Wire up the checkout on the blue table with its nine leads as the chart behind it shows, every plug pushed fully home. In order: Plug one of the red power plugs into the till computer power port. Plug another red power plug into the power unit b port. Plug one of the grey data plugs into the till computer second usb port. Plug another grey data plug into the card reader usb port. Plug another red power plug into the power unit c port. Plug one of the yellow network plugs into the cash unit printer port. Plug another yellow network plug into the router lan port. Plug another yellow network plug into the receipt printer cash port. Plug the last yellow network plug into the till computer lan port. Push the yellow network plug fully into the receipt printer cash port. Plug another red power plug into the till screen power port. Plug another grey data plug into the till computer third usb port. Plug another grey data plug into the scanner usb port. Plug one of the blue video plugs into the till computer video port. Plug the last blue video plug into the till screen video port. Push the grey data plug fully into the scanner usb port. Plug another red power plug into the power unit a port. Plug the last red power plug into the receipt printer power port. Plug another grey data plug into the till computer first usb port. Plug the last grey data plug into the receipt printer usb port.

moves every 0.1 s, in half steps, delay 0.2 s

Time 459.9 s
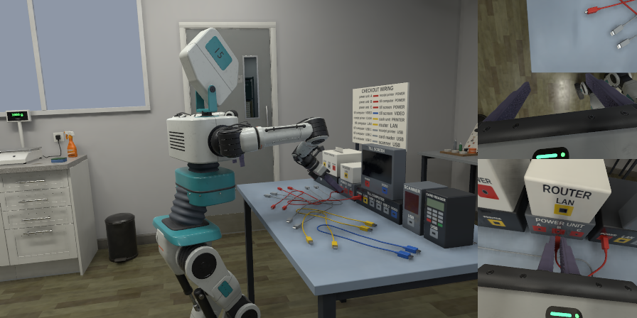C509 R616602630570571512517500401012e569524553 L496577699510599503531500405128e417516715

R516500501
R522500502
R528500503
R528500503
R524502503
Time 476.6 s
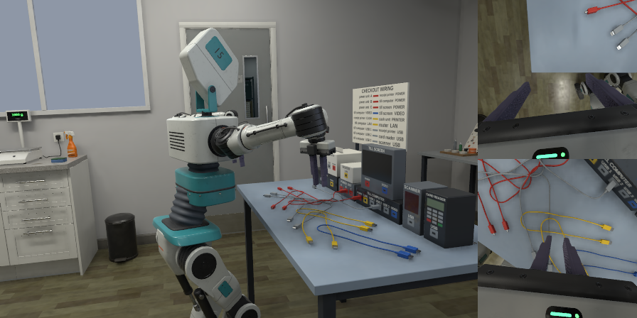C509 R576578563508599508568500426027e550511486 L496577699510599503531500405128e417517715

B500500487
B500500473
R500500498500502500500 L502500498 B500500459
R501500496 B500500447
B500500438
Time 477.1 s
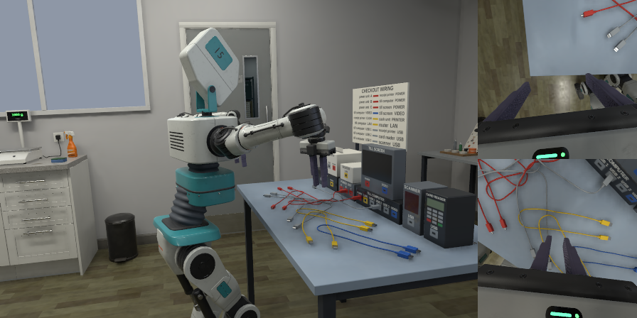C509 R574578556508599507563500422027e542511479 L503577696510599503526500403128e428517718

B500500432
B500500429
R498500500 B500500429
B500500432
R500500500 B500500438
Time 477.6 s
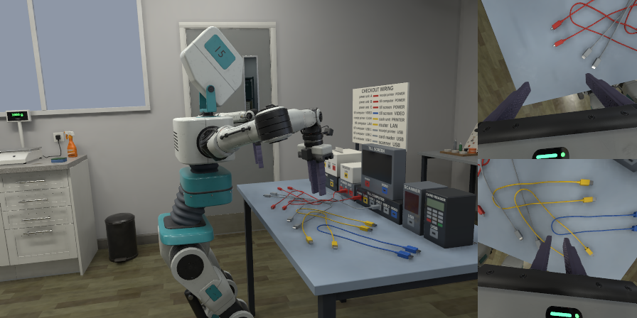C509 R566578529510599505544500410027e519512462 L527577682510599500504500400128e456516720

B500500446
B500500458
B500500471
R502500502 B500500486
L500500502
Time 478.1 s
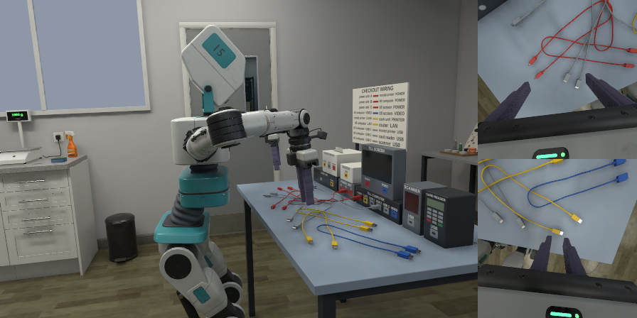C509 R550578504511599503522500402027e488512450 L548577662510599498481500402128e489516715

R502500502
hold
hold
L502500500500498500460
L516506503498482500460
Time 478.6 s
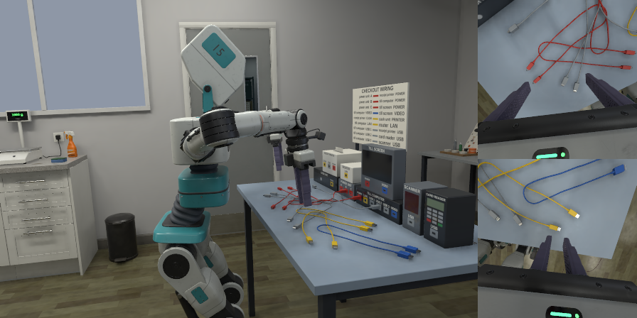C509 R549578503511599502520500402027e488511450 L549577661510599498479500402128e489517715

L532512504496466501460
L542514504494454501500
L547516507494446501500
L551516508494444499460
L551518508494444497460
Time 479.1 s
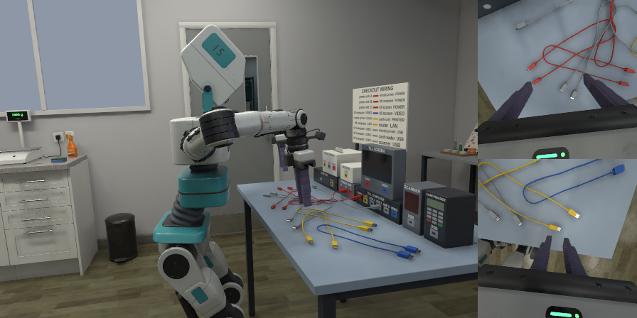C509 R549578503511599502520500402027e488511450 L557580662510599497508496400096e495516713

L552518506493444496460e523496488
L554516506493444496460e523492486
L553516508495442495500
L553516508495442495460
L553518508495444493468
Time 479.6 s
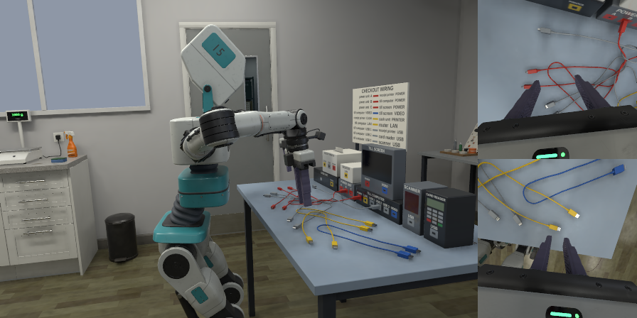C509 R549578503511599502520500402027e488512450 L571584664513599497558490419058e502515709

L553518508497444493500
L553518508497442493500
L553516510497442493500
L549520510498442491500e529496477
L547524509498444491500
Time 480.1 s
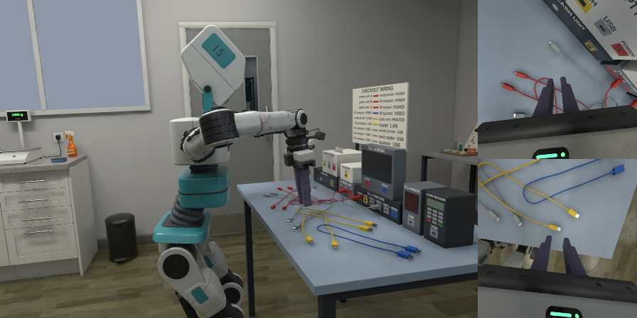C509 R549578503511599502520500402027e488511450 L586589666518598502591484463016e511516703

L541530508500446492500
L533536509500450492500
L519538506499462494500
L507536504501474496500
L502524500500486498500
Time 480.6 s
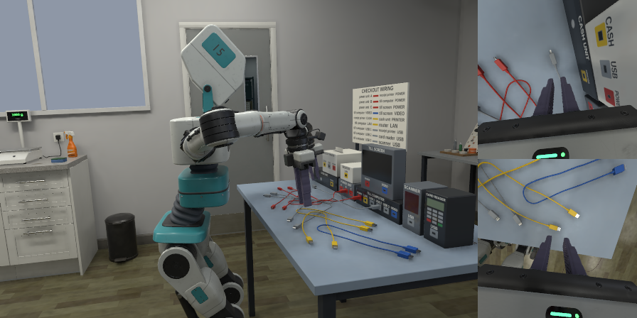C509 R549578503511599502520500402027e488511450 L596597669522597511597478508016e517516698

hold
hold
hold
L506520503500500500496
L511540508
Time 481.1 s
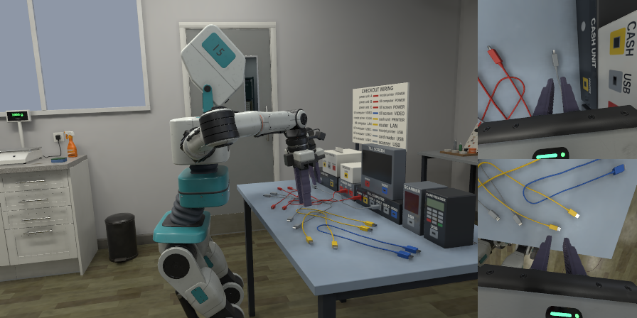C509 R549578503511599502520500402027e488511450 L597602669522597513595476520016e519518696

L511542508500498500500
L507530505
L504516503
L500506502500500500488
hold
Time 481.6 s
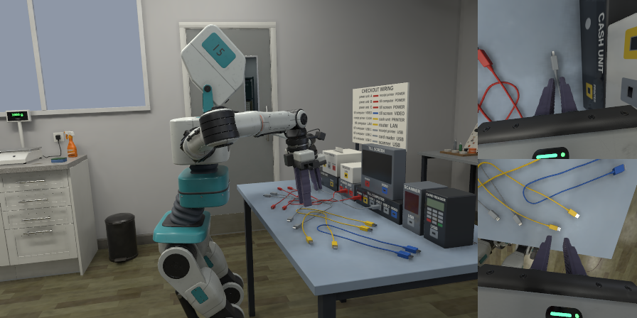C509 R549578503511599502520500402027e488511450 L599610671522597513595476521012e521522695

L502498500
L496482499
L491460494
L481436484e486464508
L474426475500502500500
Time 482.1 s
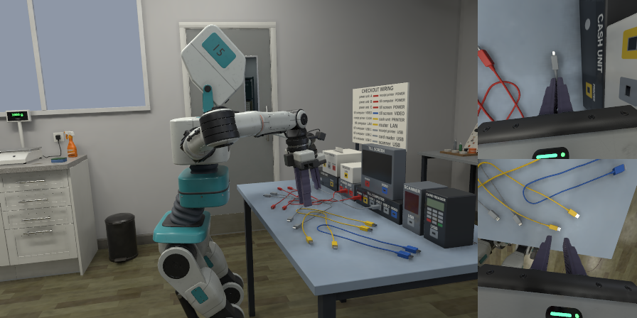C509 R549578503510599502520500402027e488511450 L599607671521597513595476521003e521522695

L468436465500512502500
L466450457499524504500
L462462446501536506500
L457470439500546508500
L454474432500552508500
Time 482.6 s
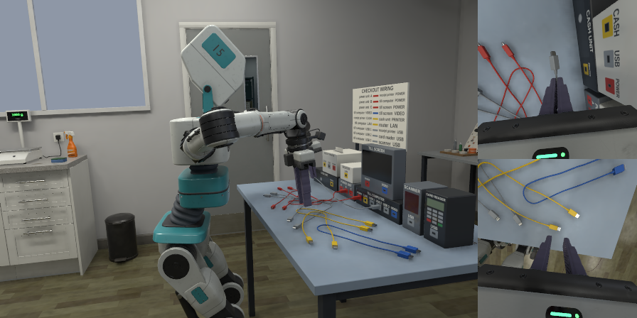C509 R549578503511599502520500402027e488511450 L590590660522597510597478504003e516513698

L453478428500556508500
L456480422501556506500
L461482419502556509500e519482475
L472486415505556507500e530482463
L480492413505556507500e535488456
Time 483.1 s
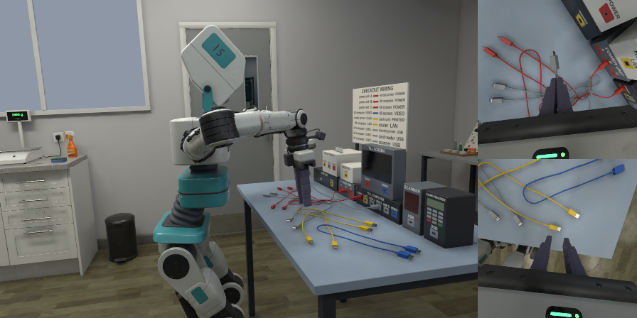C509 R549578503511599502520500402027e488511450 L578584639518598501588485454003e518509695

L489496412503556507500e539494448
L497498412503554505500
L501500411506554503500
L503500411506556503500
L505502413506556503500
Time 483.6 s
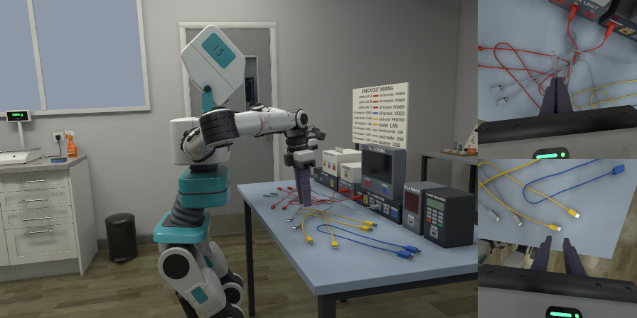C509 R549578503511599502520500402027e488511450 L576582615512599498552492415003e529507680

L505502413506556501500
L504502419506552501500
L504500427504546499500
L504500440502538498500
L503500454502528498500
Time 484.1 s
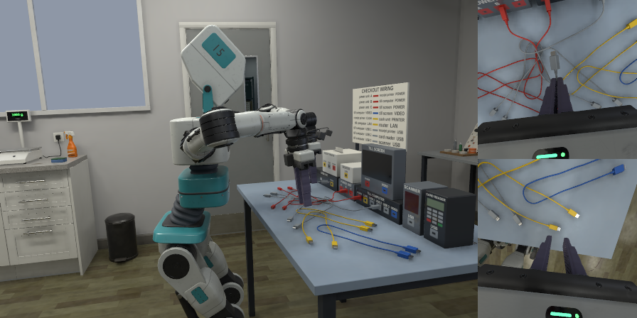C509 R549578503511599502520500402027e488511450 L577583592508600499505499400003e538509659

L501500476502516500500
hold
L502500500498500500500
hold
L500500500
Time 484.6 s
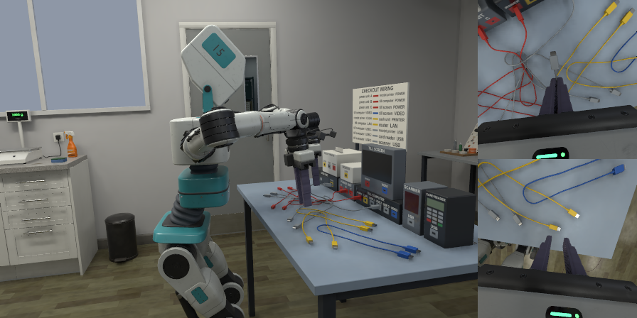C509 R549578503511599502520500402027e488511450 L577583585508600499491500400003e539510653

hold
hold
L500502500485500501500
L501504496471500502500
L499504496464500505500
L499502496464500505500
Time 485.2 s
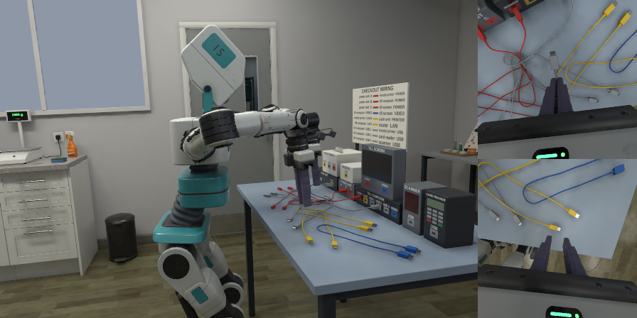C509 R549578503511599502520500402027e488511450 L578583585508599492491492401003e538512660

L499502496465500503500e483530566
L499502496465500503500
L501502496464500505500
R503498505 L499502496462502505500
R511492529501502496500 L499500496463502503500
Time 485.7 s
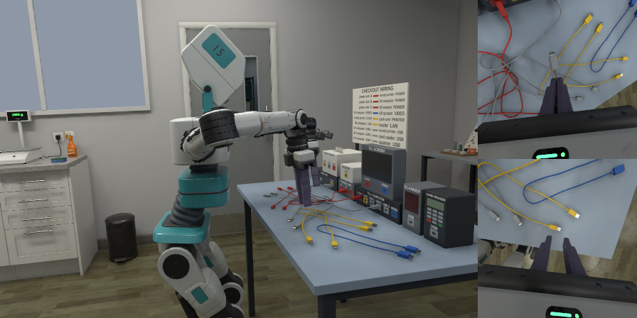C509 R549578503511599502520500402027e488512450 L577584584505591459492460409003e534522677

R519484557500506490500 L500498498465500503500
R527476579499508485500 L500498498464500505500
R531472590501508484500e555446543 L500500498464500505500
R534472596502508482500e559442554 L500500498465500503500
R534470596500508482500e561444563 L500498500465500503500
